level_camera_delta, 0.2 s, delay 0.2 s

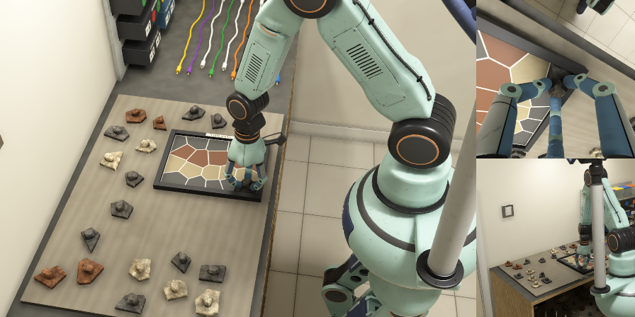R 31 1099 941, 1 100 -8, -20 -8 -98, 22, tips 0 -15 146, 19 10 146, -18 10 146. Base. Camera 1145, 1 73 68, 100 -1 0

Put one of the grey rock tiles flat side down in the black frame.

R500487500500500500528t500485500i510506501m488507500 B500500500
